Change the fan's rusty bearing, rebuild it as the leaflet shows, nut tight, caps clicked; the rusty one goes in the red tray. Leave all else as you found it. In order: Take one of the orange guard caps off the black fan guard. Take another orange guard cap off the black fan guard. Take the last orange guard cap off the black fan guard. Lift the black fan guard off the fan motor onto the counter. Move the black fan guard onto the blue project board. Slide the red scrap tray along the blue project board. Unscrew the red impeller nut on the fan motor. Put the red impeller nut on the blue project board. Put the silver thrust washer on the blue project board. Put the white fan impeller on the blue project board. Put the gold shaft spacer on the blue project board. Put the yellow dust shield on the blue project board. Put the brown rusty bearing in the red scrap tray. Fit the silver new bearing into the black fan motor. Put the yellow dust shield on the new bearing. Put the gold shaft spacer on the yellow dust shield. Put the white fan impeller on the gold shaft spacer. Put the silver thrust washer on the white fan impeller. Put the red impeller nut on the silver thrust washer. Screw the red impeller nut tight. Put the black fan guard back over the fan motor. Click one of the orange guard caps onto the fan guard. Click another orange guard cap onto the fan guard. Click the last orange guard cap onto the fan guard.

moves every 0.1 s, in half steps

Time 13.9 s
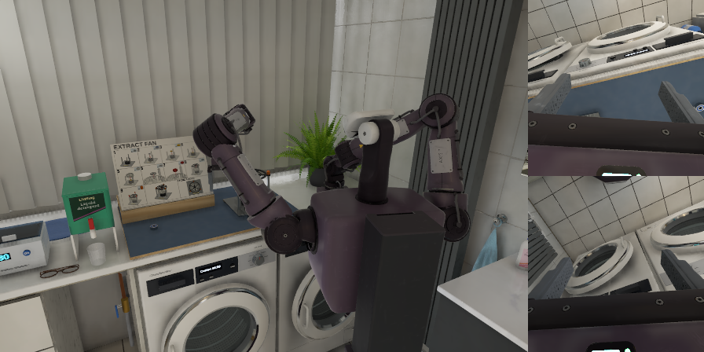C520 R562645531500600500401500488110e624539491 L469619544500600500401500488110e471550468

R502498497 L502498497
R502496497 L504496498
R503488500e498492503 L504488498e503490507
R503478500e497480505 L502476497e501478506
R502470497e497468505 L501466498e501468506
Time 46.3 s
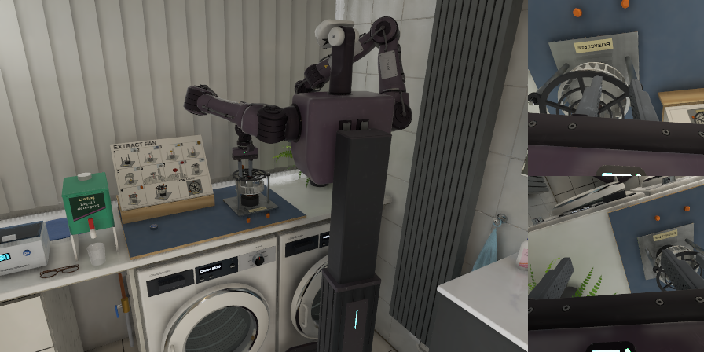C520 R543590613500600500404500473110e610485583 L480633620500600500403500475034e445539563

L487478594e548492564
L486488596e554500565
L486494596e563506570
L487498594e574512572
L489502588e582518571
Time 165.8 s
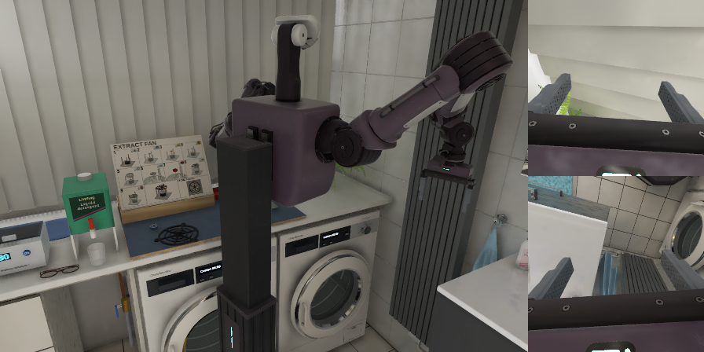C520 R634606486500600500427500569110e602504423 L493567701478543588501410544110e457586605

B513488546
B515486552
B517484558
B518483564
B519482569
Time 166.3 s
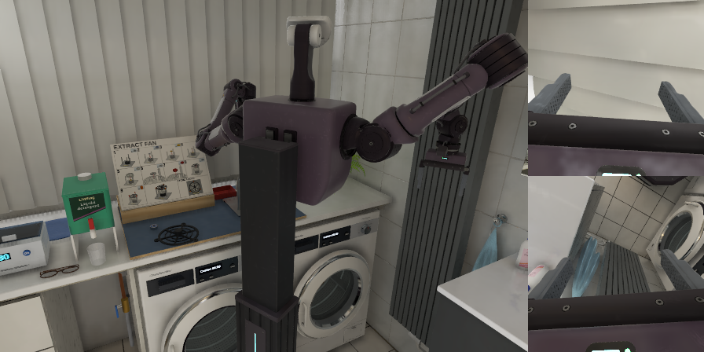C520 R644606510500600500415500553110e626504444 L463567694462543582492410544110e445586592

B521481572
B522480575
B522479578
B523479580
B524479581
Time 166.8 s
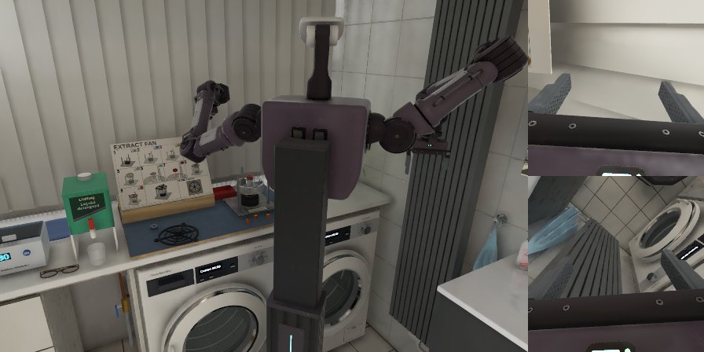C520 R648606554500600500403500523110e650504480 L419567669438543565478410539110e435586569

L500498497 B523479580
B523479580
B522479578
B521480575
B520481571
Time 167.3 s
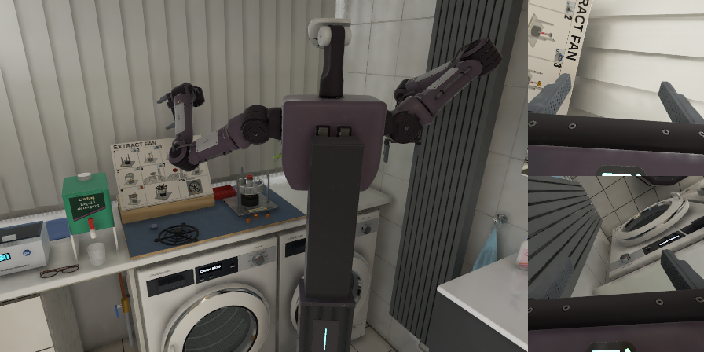C520 R640606593500600500400500493110e664504524 L386567635421543544468410531110e431586544

B519482567
B518484562
B516485556
B514486550
B512488544
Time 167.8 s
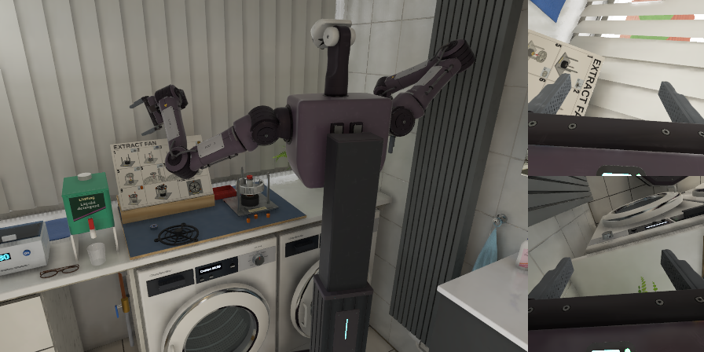C520 R626606619500600500404500472110e664504559 L369567605413543525462410523110e434586525

B510490536
B508492528
B506494520
B504497513
hold
